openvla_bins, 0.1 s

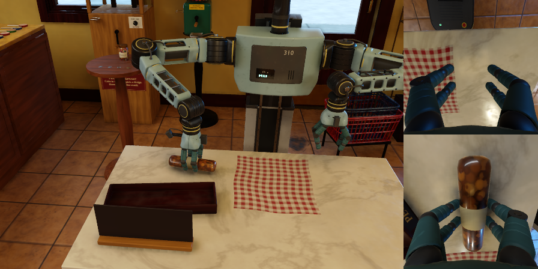R -34 104 1289, 1 86 50, 24 -49 84, 41, tips 18 -24 131, 19 33 132, -19 32 132, -19 -25 131. L 440 32 1258, 0 87 50, 99 6 -12, 57, tips 19 37 131, 19 -37 131, -19 -37 131, -19 37 131. Base. Camera 1606, 0 -87 -50

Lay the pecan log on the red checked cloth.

139 121 121 128 126 128 59 128 128 128 128 128 128 128 128 128 128 128 128 128 128 128 128 128 128 132 128 128 128 128 128 128 128 128 128 128 128 128 128 128 128
